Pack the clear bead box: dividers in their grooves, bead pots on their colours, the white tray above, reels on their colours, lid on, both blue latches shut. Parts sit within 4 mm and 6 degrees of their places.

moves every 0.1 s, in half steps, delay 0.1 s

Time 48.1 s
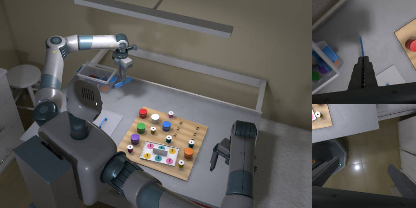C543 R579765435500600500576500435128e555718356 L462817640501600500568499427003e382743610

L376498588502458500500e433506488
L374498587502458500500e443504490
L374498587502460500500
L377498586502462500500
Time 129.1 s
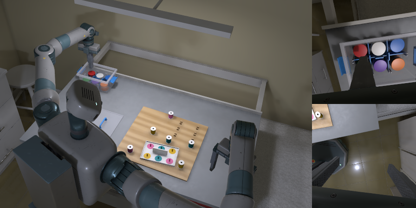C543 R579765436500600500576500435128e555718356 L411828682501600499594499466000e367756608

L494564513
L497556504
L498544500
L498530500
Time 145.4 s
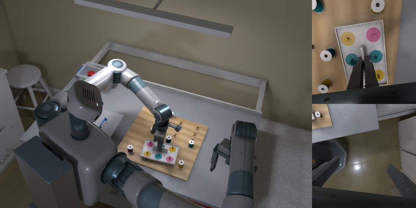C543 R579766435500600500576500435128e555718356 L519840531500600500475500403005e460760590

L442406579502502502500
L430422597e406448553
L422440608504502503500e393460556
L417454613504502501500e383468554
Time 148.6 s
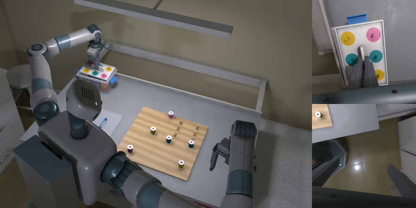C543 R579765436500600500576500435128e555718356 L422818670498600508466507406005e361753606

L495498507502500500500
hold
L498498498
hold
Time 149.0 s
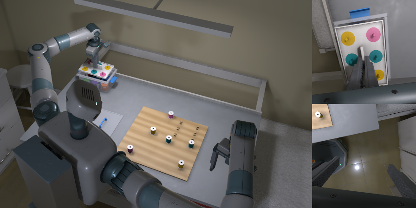C543 R579765436500600500576500435128e555718356 L421818673498600509465508407005e361753607

hold
L498502498
L499506496500500498500
L499512496
L501514496
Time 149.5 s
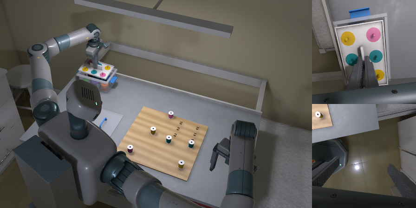C543 R579765436500600500576500435128e555718356 L421819672498600509465508407005e361753606

L501512494
L503510490
L503510490
L501512492
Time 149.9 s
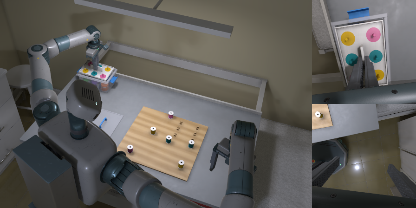C543 R579765436500600500576500435128e555718356 L421822672498600509465508407005e360754606

L498520498498500500500
L498528500494500499500
L498536502490500499500
L498542502486500498500
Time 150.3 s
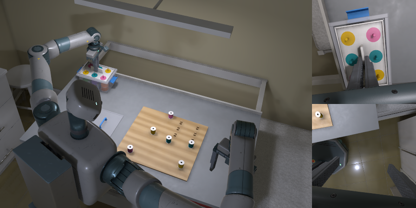C543 R579765435500600500576500435128e555718356 L421825671499600508466507406005e360755606

L498544502486500496500
L498542502488500496500
L498534502
L498526500
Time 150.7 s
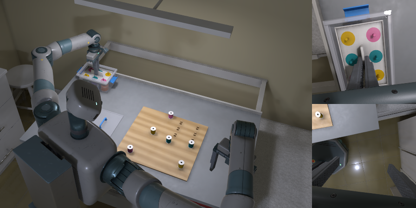C543 R579765436500600500576500435128e555718356 L421832672501600501466501406005e364758608

L498516500
hold
hold
hold
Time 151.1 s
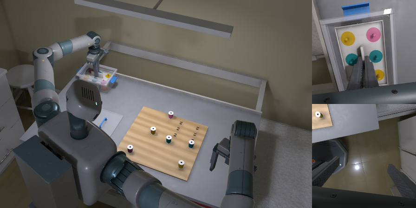C543 R579765435500600500576500435128e555718356 L421835672500600500465500406005e365760608

L498502498500500500517
hold
hold
hold
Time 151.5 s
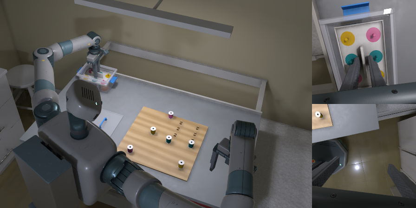C543 R579765436500600500576500435128e555718356 L421836672500600500465500406022e365760608

L498494498
L498482498
L498466498e504482501
L500446498
L505432493500500500524
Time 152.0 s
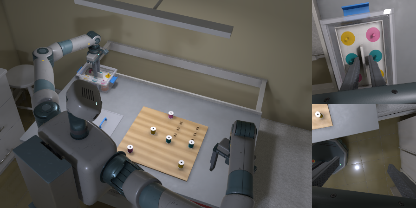C543 R579765436500600500576500435128e555718356 L421834672500600500465500406022e365759608

L522438471500498500500
L542452445500494500500
L566472420500486500500
L581484400500476500500
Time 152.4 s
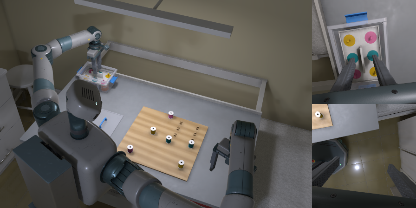C543 R579765435500600500576500435128e555718356 L424825669500600500466500406046e364755608

L590494390500470500500e514494504
L595500384500466500500e522490505
L595506382498464500500
L595508382498464500500
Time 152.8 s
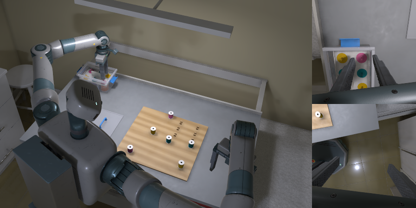C543 R579765435500600500576500435128e555718356 L437823653500600501480501402046e365754608

L595510384498464500500
L595512384498464498500
L595512384498462498500
L595512382498462498500e573498512
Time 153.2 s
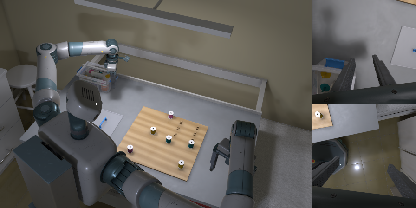C543 R579765435500600500576500435128e555718356 L453825635500600501500501400046e372753609

L595514382498462500500
L594514382498464500500
L593514384500464500500
L593514384500464500500
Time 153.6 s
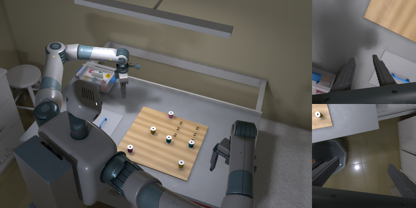C543 R579765435500600500576500435128e555718356 L468827617500600500520500402046e384753611

L595514384500462498500e611500500
L595512384498462498500
L593512384498462498500
L593512384498464500500
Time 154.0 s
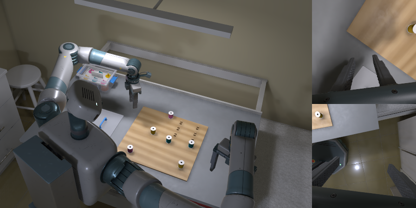C543 R579765435500600500576500435128e555718356 L484830599500600501539501408046e400753612

L593514384498464500500
L593514386500466500500
L586512395500472498500
L574510407500480498500e603506468
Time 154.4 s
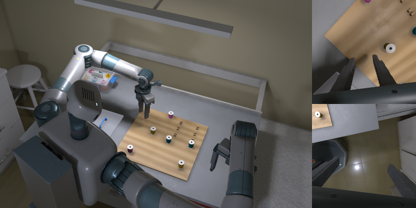C543 R579765435500600500576500435128e555718356 L499832581499600500557500418046e419755609

L557506429e579502473
L537504451
L520502473
hold
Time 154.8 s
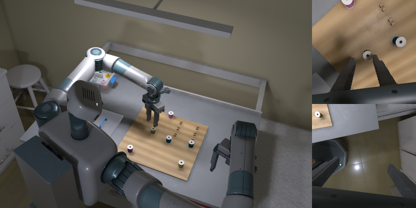C543 R579766435500600500576500435128e555718356 L510834568500600500564501423046e433755605

hold
hold
hold
L498512500
L498528500
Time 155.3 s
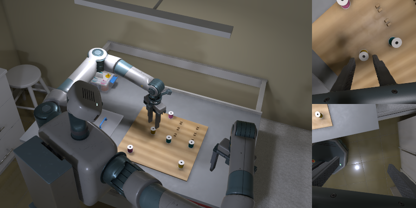C543 R579765435500600500576500435128e555718356 L511834567500600500564500423046e435755604

L496550501
L496560501
L496558499
L498542500
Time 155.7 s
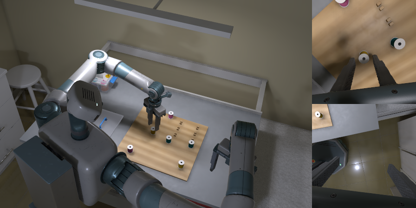C543 R579765435500600500576500435128e555718356 L511840567500600500564500423046e435759604

L498524500
L498510500
hold
L498500500500498500493
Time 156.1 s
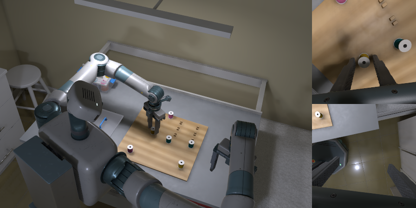C543 R579765435500600500576500435128e555718356 L511846567500600500564500423046e436763604

hold
L498498500500500500461
hold
hold
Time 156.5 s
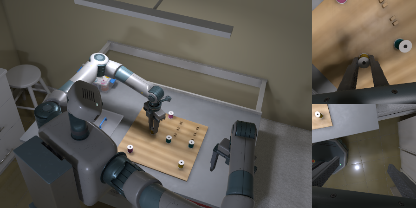C543 R579765435500600500576500435128e555718356 L511846567500600500564500423028e436763604

hold
L496496499
L496484499
L496466501
L490436511500498500500
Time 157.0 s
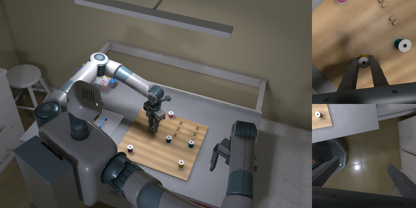C543 R579765435500600500576500435128e555718356 L511845567500600500564500423028e436762604

L480410525500496500500
L462400551500492500500
L447404575498488500500e424442524
L432422595498484500500
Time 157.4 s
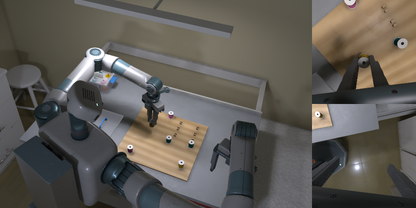C543 R579766435500600500576500435128e555718356 L508832572500600500566500425028e432756606

L424438608500482500500
L419456618500482500500
L416468619500482502500
L416478621500482500500
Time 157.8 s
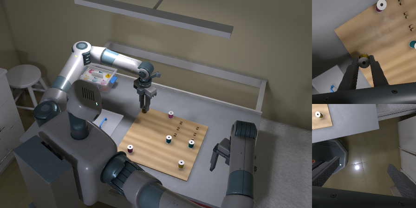C543 R579765435500600500576500435128e555718356 L496822589500600500573499431028e416750610

L416484623502482500500
L414490625502482500500e410496505
L414494625502482500500
L414496625500482500500
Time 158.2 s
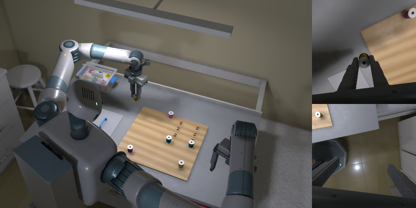C543 R579765435500600500576500435128e555718356 L483820608500600500579500439028e400749612

L414498623500482500500
L414498625502482500500
L414498625502480500500
L412498625502480500500
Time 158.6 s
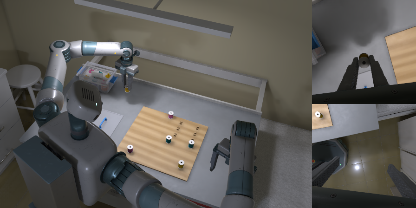C543 R579765435500600500576500435128e555718356 L470820628501600499585499447028e387750611

L414498623502480500500
L414500623502482500500e474502498
L414500623502482500500e484500500
L414498623502482500500
